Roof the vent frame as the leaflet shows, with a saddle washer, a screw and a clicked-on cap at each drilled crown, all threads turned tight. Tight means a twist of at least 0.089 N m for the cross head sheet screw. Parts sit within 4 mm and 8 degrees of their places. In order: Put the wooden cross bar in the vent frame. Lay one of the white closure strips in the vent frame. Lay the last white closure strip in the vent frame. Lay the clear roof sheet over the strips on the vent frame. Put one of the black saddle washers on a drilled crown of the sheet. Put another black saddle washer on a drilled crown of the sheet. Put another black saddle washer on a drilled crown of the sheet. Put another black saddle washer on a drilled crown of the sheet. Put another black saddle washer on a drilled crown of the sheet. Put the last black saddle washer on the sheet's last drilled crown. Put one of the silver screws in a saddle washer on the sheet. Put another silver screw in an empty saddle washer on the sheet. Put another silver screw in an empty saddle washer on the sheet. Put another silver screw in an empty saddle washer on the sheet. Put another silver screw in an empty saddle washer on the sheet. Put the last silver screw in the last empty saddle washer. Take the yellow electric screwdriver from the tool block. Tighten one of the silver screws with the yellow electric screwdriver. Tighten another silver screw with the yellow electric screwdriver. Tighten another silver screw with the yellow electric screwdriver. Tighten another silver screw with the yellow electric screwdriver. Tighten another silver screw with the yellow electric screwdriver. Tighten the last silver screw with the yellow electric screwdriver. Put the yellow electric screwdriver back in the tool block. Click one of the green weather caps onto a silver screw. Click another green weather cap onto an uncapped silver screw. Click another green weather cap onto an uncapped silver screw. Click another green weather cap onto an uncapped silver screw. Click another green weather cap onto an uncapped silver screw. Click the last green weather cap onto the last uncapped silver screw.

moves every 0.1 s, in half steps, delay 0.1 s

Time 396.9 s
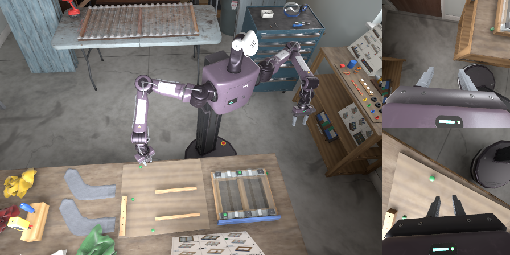C555 R434829413502600499579499561029e441719475 L684802471507593463401501486062e668728569

R451536503e496514475
R470542503501502501500e495518479
R487538502
R497530500
R500518503499500501500
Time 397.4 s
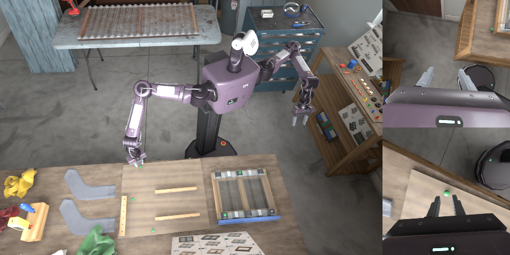C555 R422838414501600500582499557029e440723469 L684802471507593463401501486062e668728569

hold
hold
hold
hold
hold
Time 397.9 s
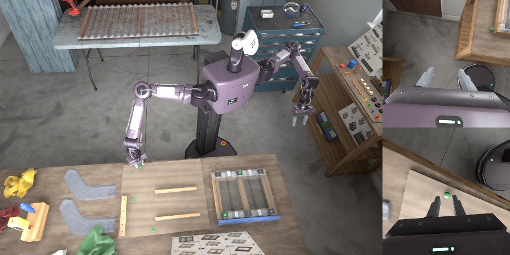C555 R422841414500600500582500557029e440723468 L684802471507593463401501486062e668728569

R501498501
hold
hold
R501500501
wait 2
R501504501
R503512503
R502518504
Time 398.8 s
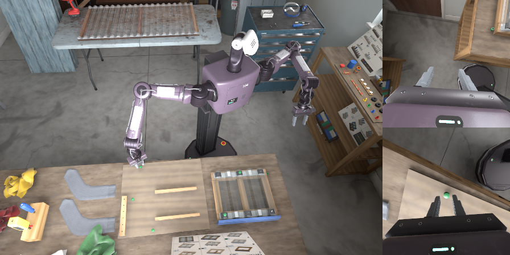C555 R423842414500600500582500557029e440724468 L684802471507593463401501486062e668728569

R500520503
R500518503
R500514500
R500508500
hold
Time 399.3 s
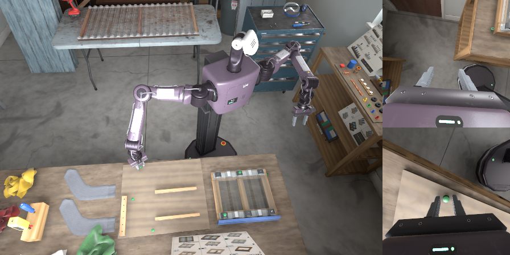C555 R423847414500600500582500557029e440725465 L684802471507593463401501486062e668728569

hold
R500498503500500500470
hold
hold
hold
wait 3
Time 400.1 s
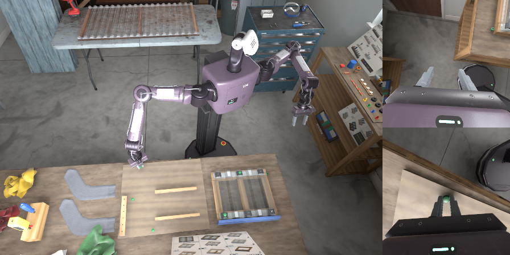C555 R423847414500600500582500557016e440725465 L684802471507593463401501486062e668728569

hold
R501486501
R501470501
R500450503e502484527
R504436501e504478531
R527432500500504500500e505476532
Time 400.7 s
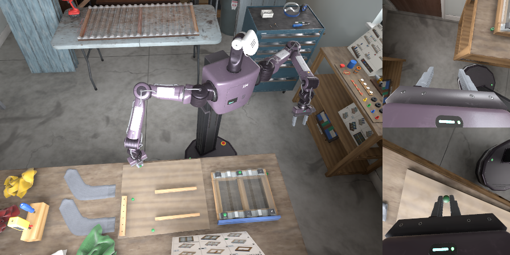C555 R423841414500600500582500557015e440723468 L684802471507593463401501486062e668728569

R555436497500508500500e505482532
R582460491500512500500e504494520
R600488489501516499500e500506503
R607500488501518499500e497514494
R608500486500518500500e495516487
